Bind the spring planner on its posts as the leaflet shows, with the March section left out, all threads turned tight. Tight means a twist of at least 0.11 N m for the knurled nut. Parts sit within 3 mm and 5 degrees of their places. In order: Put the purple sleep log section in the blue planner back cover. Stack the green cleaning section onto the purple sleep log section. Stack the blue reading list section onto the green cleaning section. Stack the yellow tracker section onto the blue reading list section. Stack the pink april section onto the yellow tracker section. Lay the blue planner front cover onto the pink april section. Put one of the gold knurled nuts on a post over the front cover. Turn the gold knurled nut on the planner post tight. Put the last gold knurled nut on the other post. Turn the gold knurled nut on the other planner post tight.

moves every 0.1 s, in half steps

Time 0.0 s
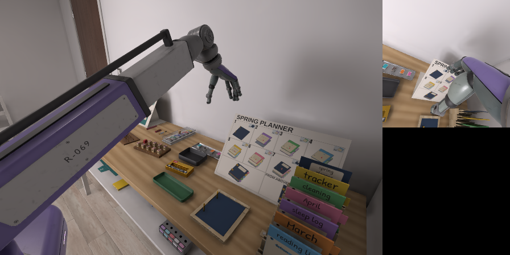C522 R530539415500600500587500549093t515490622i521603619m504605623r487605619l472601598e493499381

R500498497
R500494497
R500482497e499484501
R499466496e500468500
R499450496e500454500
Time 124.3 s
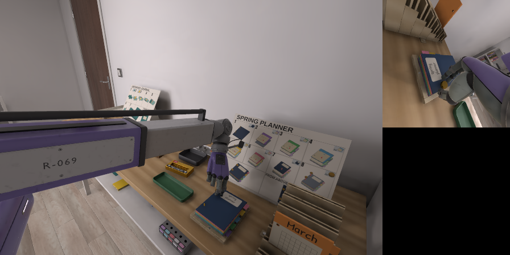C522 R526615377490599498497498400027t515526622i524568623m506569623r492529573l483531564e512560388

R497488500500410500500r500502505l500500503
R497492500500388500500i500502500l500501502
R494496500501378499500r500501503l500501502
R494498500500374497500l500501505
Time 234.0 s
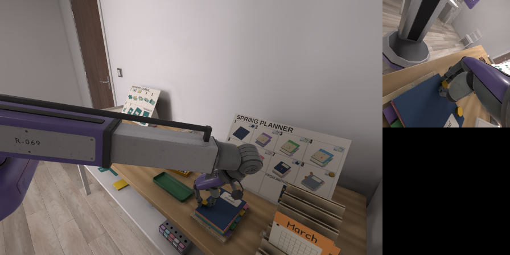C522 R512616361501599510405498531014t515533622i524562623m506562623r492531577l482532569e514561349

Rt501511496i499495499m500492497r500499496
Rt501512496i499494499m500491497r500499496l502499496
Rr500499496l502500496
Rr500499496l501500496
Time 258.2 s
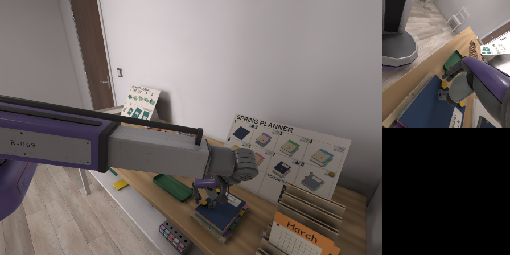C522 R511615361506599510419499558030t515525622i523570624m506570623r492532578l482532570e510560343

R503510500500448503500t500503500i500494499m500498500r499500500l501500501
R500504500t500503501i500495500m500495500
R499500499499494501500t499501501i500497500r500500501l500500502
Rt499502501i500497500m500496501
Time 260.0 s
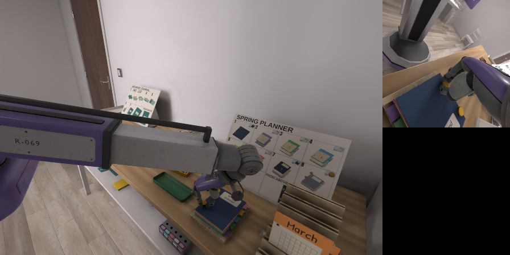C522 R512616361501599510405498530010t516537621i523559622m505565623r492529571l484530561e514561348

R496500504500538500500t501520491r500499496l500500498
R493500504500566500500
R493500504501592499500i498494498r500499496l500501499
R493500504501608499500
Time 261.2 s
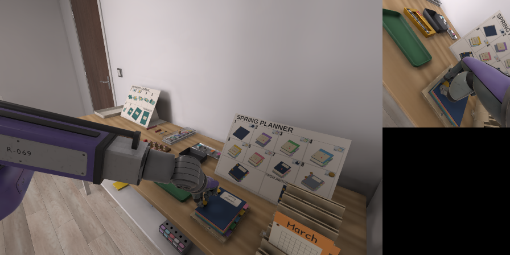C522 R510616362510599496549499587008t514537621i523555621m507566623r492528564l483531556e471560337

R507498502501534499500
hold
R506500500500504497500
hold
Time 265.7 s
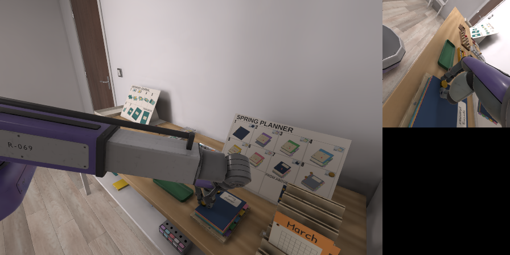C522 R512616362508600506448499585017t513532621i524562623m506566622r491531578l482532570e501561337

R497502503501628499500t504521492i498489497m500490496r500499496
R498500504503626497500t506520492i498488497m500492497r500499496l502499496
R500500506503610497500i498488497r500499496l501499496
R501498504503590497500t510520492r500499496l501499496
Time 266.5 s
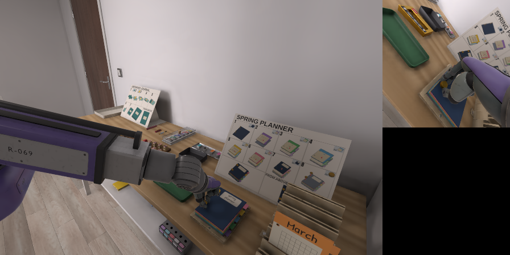C522 R512616362510599497546498589010t507534620i524558622m506561621r492529570l484530560e473560337

Rt516522491r500499496l500500498
Rt508511497i498496499m500497499r500500499l500500499
Rt499500500i500499500m500499500r500501502l500500501
Rt499500500i500501500m500501500
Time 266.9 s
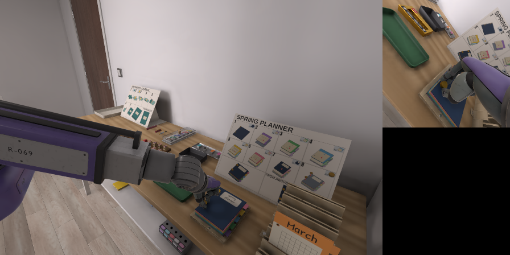C522 R512616362510599497546498589011t507533621i524558622m506561621r492528568l483530558e473560337

Rt500499500
Ri500501501m500502500
Rt501500499i500501500
Rt502496499i500505501m500505500l500500501
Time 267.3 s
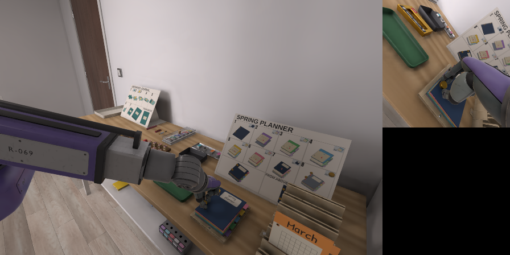C522 R512616363511599497547498589014t506531621i525560622m506563621r492529569l483530559e473560337

R499500499t506494500i500511501m500507501r500501503l500500502
Rt509494501i499509500r499502506l499501508
Rt506498502i499505500r499502506
R499496499500486500500t505497502i499503500m500504501r499501505l499502507
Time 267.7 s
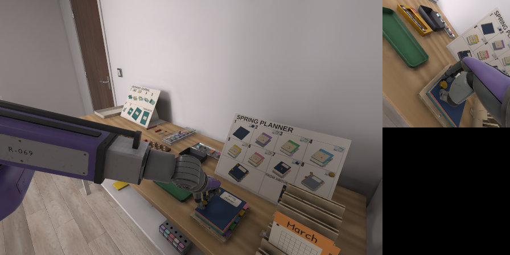C522 R512616362511599497547498588027t512527621i524569623m506569622r491530575l482531565e473560337

R499492499500458500500t504496502i500502500m500503501r500501503l500502505
R500490497500426500500t504496501m500501501l500501502
R499492496501398501500t501498500l500501502
R500496494501382501500t499500500l500500502
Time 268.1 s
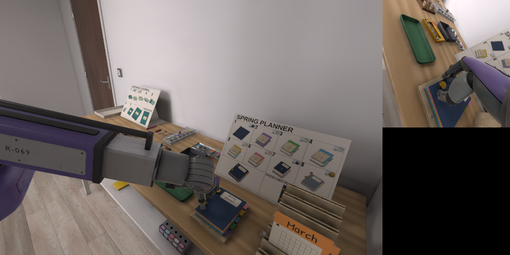C522 R512615362511599501508498600033t516523622i524571623m506571623r491531578l482532569e483559334

R500498494500372503500
R502498493500370503500t499501500
R502498496500372503500
R503500497500382503500t500503499i500498500m500498499
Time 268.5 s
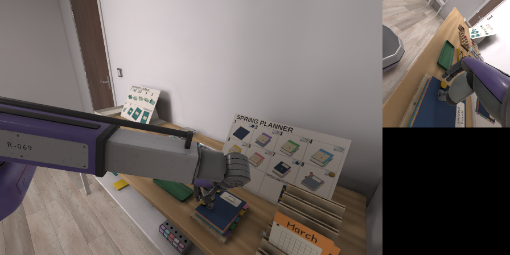C522 R511615362508599508439499579032t515524622i524571623m506571623r491532578l482532570e505560339

R501508499500402503500t500508498i499496499m500496499r500499498l501500499
R501510499499430501500t500502500i500499500m500499500r500500499l500501500
R500506500499464501500t500505499i500497500m500497500r500499498l500500499
Rt501508498i500496500m500496499r500499496l501499497
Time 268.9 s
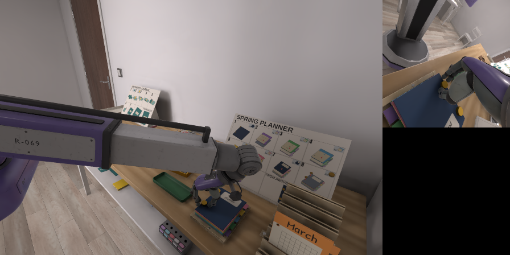C522 R512616361502599511405498531024t516529621i524568623m506568623r491531578l482532570e514561348

Rt499497501i500501500m500501500r500500501l500500501
Rt499495501i500502500m500502500
Rt499494502i500499500m500500501r500501502l500501503
Rt500496501i500496500m500496500
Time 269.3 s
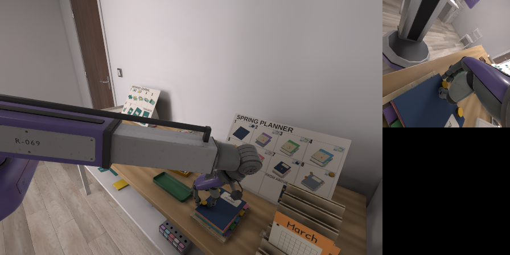C522 R512616361501599510405498531023t515530621i524568623m506568623r491531578l482532570e514561349

R497502500500502500500i500495500m500496500
R497502500500522500500t500498501i500495500m500495500
R497502500500544500500i500495499m500496500
R497502500500570500500i500495499m500496500
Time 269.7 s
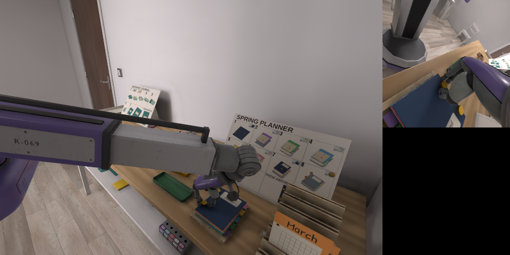C522 R511616362503599510409498542018t514528621i524561623m506562623r492532578l482532570e512561346

R497502500500588500500m500495500
R497502500501600499500t503504499i499500500m500498499
R499502501503600500500t504513496i499496499m499494497r500499496l501500497
R499502501503588500500t504521493i498492498m499490495l502499496
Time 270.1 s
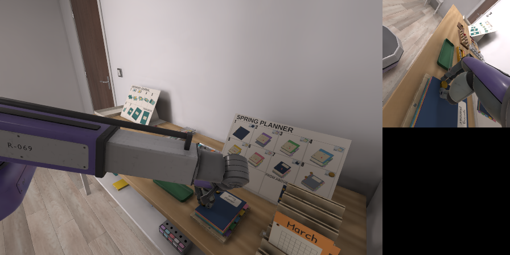C522 R511616362508599506449499586014t513531621i523560622m506561623r492532578l482532570e501561337

R499502501503570500500t504521492i498490497m499489495r500499496
R497502500501544499500t505521492i498489497m500489495r500499496l502499496
Ri498488496m500488495r500499496l501499496
R500500500t507521492i498489497r500499496
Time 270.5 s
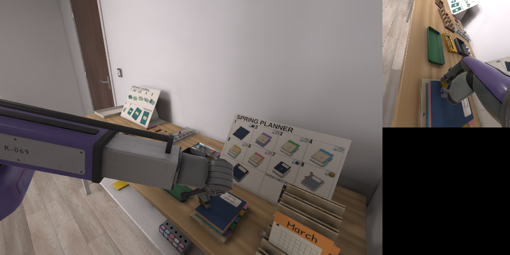C522 R511616362510599504478498598012t511533620i523559622m506560622r492530573l483531564e492561334

Rr500499496l501499496
Rt508521492r500499496
Rt504511497i499495499m499494498r500500499l500500499
Rt499500500i501500500m500501500r500501502l500500502
Ri500501500
Rt500499499i500501500m500501499
Ri499501500m500501499l500501501
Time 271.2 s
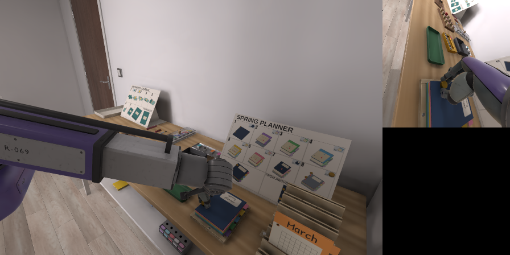C522 R511616362510599504479498598015t511531621i524560622m507562623r492530572l483530562e492561334

Rt501499500i500501500m500501500
Rt501495500i500505500m500505500
Rt503494501i500509500m500506500r500500502l500500503
Rt504494502i500507500m500505500r499501503
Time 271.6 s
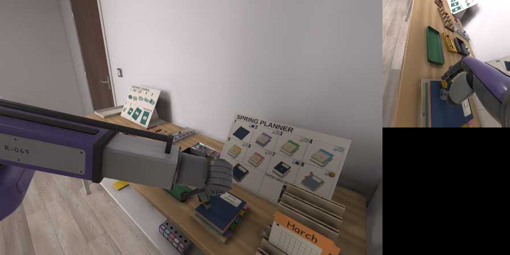C522 R511616362510599504479498598022t511528620i523565623m507566622r492530573l483530563e492561334

Rt505495502r499501504
R499496499t505492502i500503500m500504500l500501503
R499490499t505491502r500500502
R499478499r500500502l499502504
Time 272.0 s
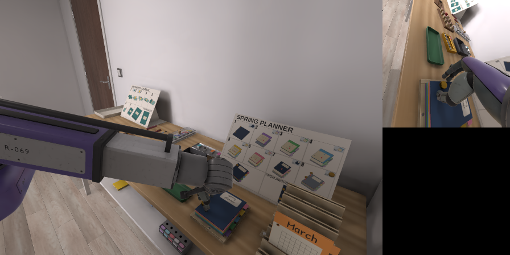C522 R511615362510599504479498598035t517520623i523570623m507571622r491531577l483531567e492560334

R499464499t500499500l499502504
R499462501499492501500t498500499i500504500m500504500l500501502
R498470504497480503500t498501499l500500502
R499474511496464504500
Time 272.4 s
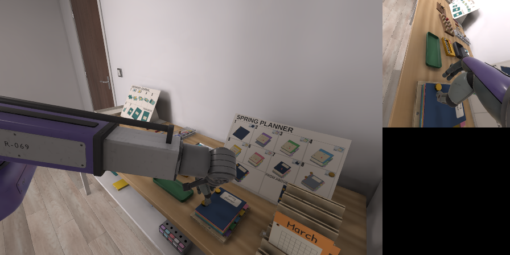C522 R511609363509600504471499596039t516520622i523574623m507575622r491531578l482532570e493555335

R499468517496450504500l500500501
R499458523494438505500
R499452525494434508500
R500454527494436508500
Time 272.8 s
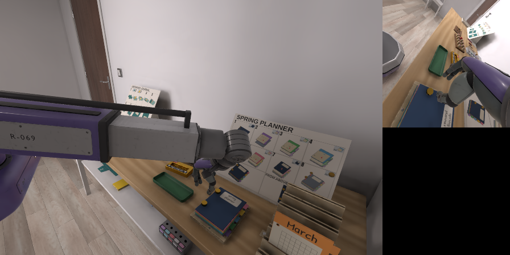C522 R511603366505600503441501581040t516520622i523574623m507575622r491531579l482532570e503549343

R500462521493442507500
R499472517494454505500
R499482511496466504500
R498490504498480504500
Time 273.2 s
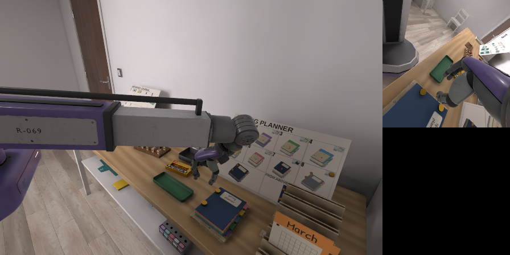C522 R511597370501600500419501558040t516520622i523574623m507575622r491531579l482532570e511544353

R499496501499490501500
R497498500500496500500
hold
R499498499
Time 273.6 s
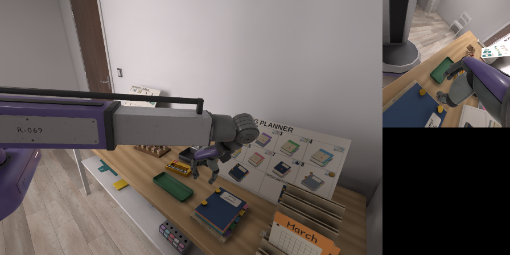C522 R511597370500600500416500554040t516520622i523574623m507575622r491531579l482532570e511544355

hold
hold
hold
hold
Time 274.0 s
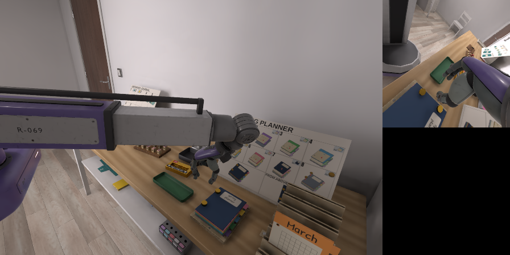C522 R511597370500600500416500554040t516520622i523574623m507575622r491531579l482532570e511544355

hold
hold
hold
hold
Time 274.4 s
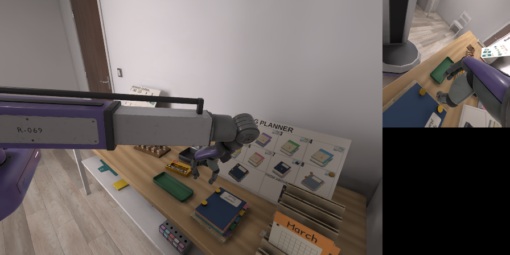C522 R511597370500600500416500554040t516520622i523574623m507575622r491531579l482532570e511544355

done
